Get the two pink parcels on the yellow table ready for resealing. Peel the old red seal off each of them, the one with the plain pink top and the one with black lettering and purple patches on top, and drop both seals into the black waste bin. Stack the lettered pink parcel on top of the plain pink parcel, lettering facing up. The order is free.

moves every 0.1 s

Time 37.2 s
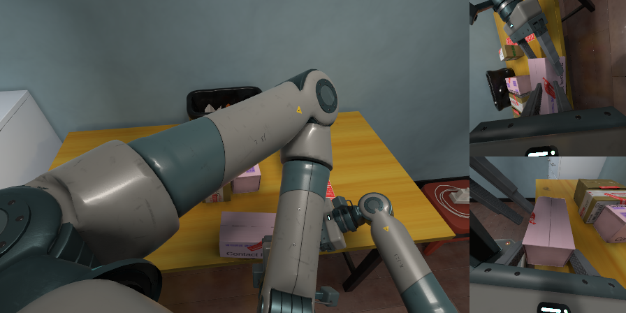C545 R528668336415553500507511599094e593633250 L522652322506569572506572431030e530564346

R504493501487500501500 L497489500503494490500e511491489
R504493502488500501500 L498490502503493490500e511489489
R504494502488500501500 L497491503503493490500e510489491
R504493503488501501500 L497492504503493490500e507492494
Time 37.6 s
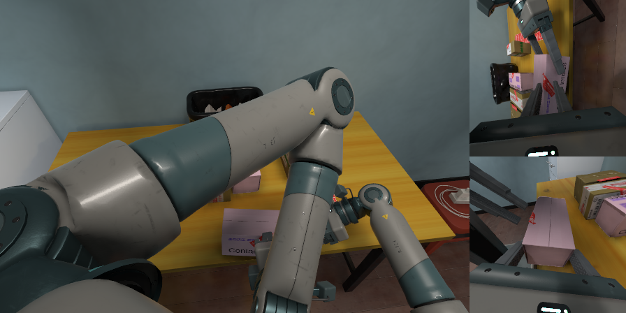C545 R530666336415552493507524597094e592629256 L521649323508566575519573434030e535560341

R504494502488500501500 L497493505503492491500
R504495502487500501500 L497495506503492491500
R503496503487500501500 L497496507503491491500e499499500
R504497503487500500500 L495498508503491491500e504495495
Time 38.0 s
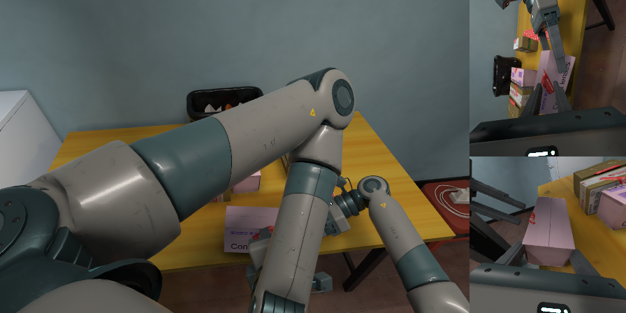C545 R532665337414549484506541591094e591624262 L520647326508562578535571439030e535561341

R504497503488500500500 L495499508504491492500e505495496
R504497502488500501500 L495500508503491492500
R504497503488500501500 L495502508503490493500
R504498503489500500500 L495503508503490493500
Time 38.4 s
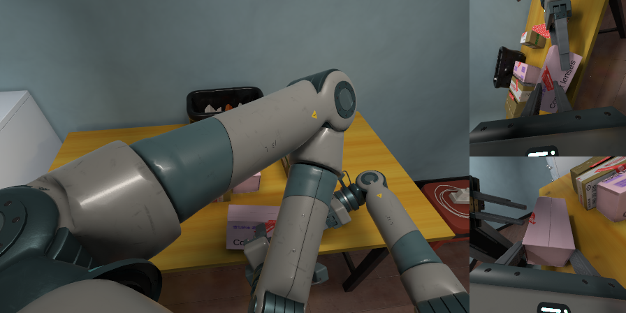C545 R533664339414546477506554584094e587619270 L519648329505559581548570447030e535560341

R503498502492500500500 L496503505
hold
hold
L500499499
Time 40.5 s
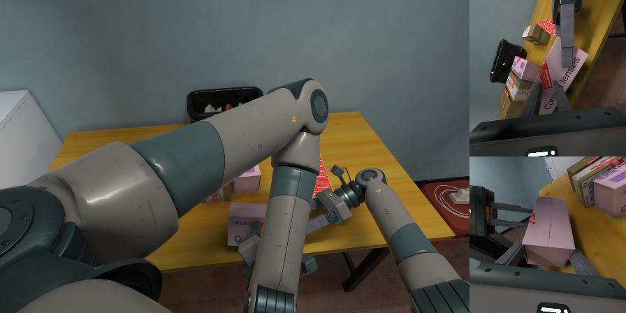C545 R534664340414544476507558581094e586615274 L517653334505557582556567450029e528568347

hold
L501503501498500500496
hold
L501502501498500500496
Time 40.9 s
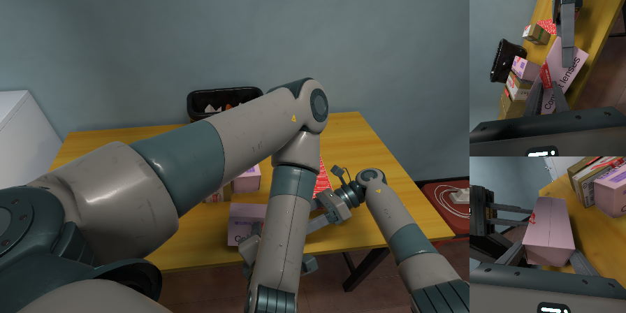C545 R534664340414544476507558581094e586615274 L517653334504557582556567450024e528568348

hold
L500502501499500500496
hold
L501502502499501499496
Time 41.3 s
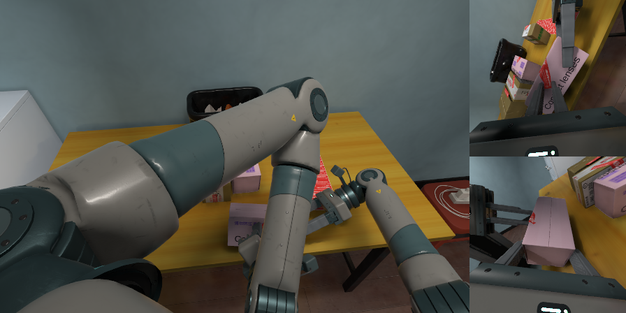C545 R534664340414544476507558581094e586615273 L517653334504558582556567450019e528567348

hold
L501502502499500499496
L501503501499500500500
L501503501499500500497
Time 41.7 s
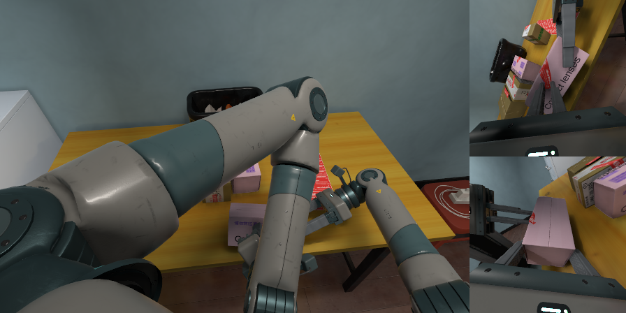C545 R534664340414544476507558581094e586615273 L517653334504558581556566450014e528567348

hold
hold
L501500498
L501498495
L501497495
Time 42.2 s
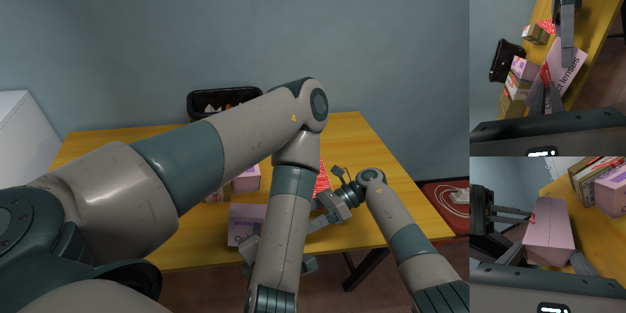C545 R534664340414544475506558581094e586615273 L517653333505558581556566450012e528567347

hold
hold
hold
R500498499500500500500
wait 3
R499498498
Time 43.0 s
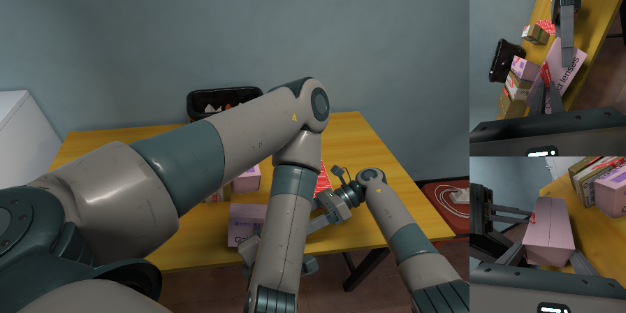C545 R534664340414544475506558581094e586615273 L517652332505559581556566449012e528567347

L500499500501500500528
L500498501502499500500
L500498502504498500500
L500500503
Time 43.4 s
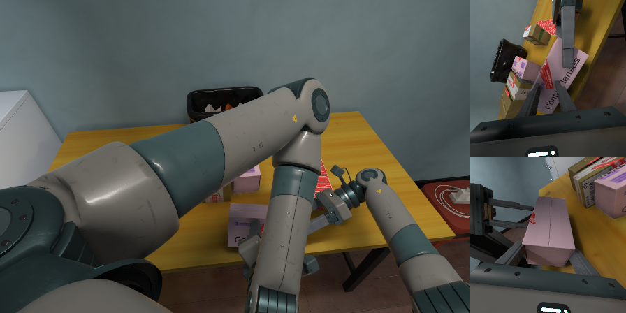C545 R534664339414545475506558582094e586616273 L517652333504557582556567451040e528568347

L499501504502499501500
L498499504
L497497503500501502500
L497496503500503504500
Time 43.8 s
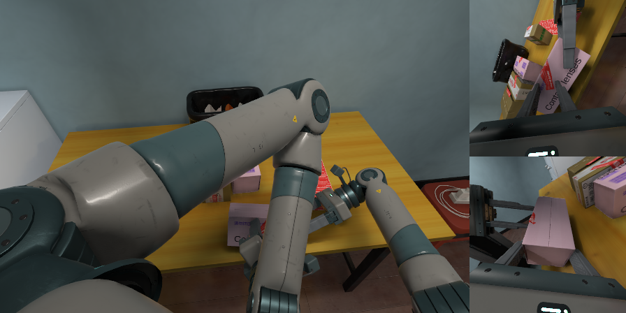C545 R534664340414545476507558581094e586616273 L517652334503556583556568452040e528567347

L498495503500504505500
L499495503501504506500e499492503
L499494503501504507500e497493504
R500499497 L499494503501504507500e496494504
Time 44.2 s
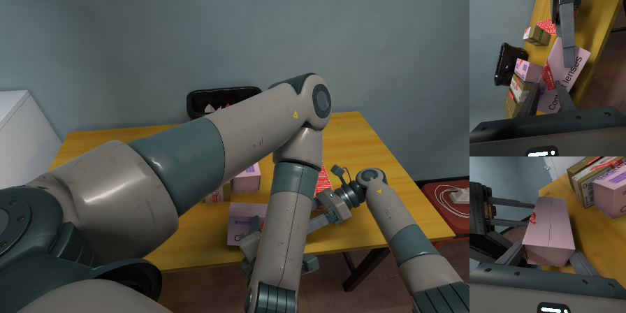C545 R534664340414545476507558581094e586616272 L517651335503556583549571450040e528565347

L499494503501505507500e497493504
L499494503501505507500e498493502
L499495503501505507500e498493503
L499494503501505507500e498492503
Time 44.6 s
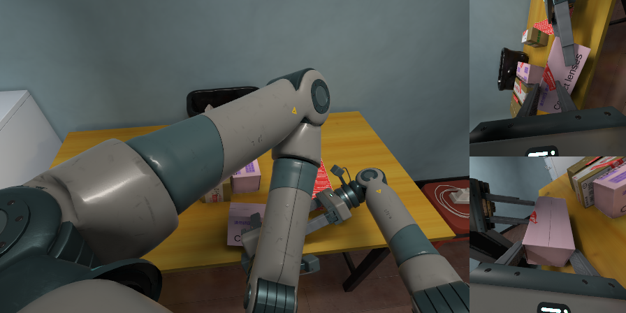C545 R534664340414545476507558581094e586616273 L516649336504556583540575447040e527563348

L499494504501505507500e496493504
L499494504501504507500e496493504
L499495503501504506500e497493504
Le498496502
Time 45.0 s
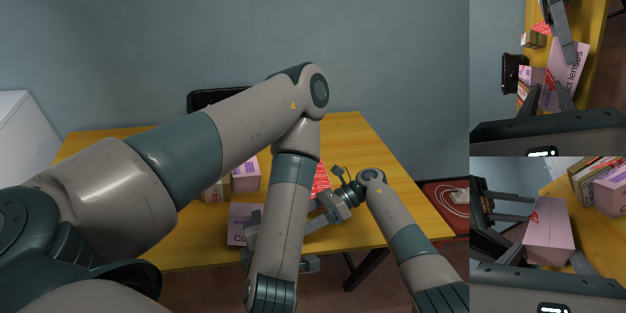C545 R534664340414545476507558581094e586616273 L516647337504556583530578446040e527561349

L499498501
L499499500501500501500
hold
hold
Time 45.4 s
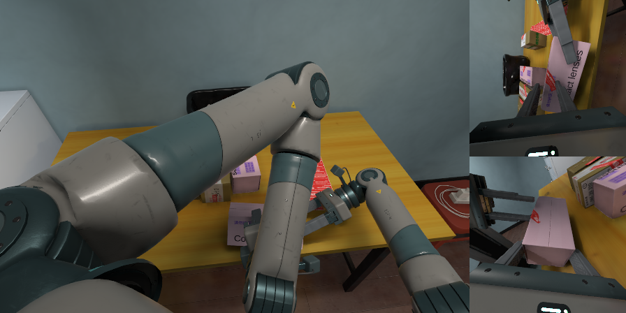C545 R534664340414545476507557582094e586616273 L516647338504556583528579446040e527561349

L499499496500501501510
L498499493499502503500
L497503493498505506500e497504502
L496508495497507507500e489509508
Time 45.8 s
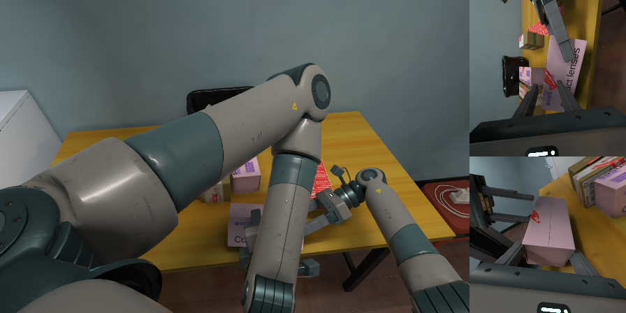C545 R534664339414545475506558582094e586615273 L516648336504557582523579444050e527562348

L496509500498506506500e486509511
L498506504499504504500e487504510
L500501505500502503500e491497508
L501498505500502504500e494492506
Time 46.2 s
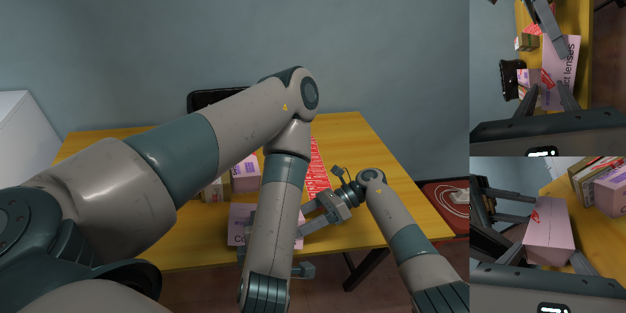C545 R534664340414545476507557582094e586616273 L515650337506558581516580441050e524564351

L501496506500503504500e495489505
L501494506501503504500
L501492506501503504500
L501492505501503505500
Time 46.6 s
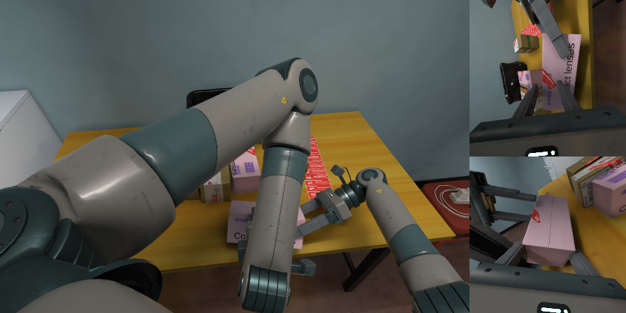C545 R534664340414545476508558581093e586616273 L515648338506559580509580441050e523561352

L501492505501503505500
L501491505502503505500e498488503
L501491505502503504500
L501492505502503504500
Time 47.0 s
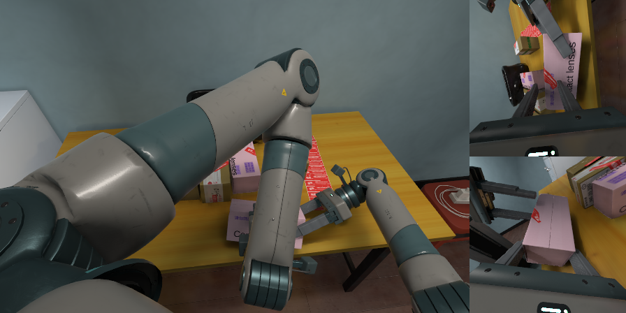C545 R534663340413544476507558581093e586616273 L516646340505559581502581441051e522557353

L501492506501503504500
L501491506501502504500
L500493504501502503500
L500495503
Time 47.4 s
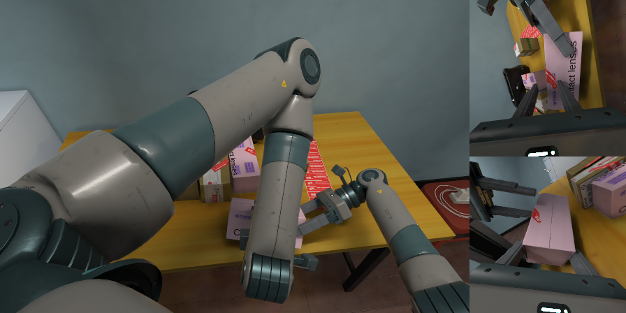C545 R534663340413543477507558581093e586616273 L516644341505560580497580440051e522553353

hold
hold
L500497501502499500500
hold
hold
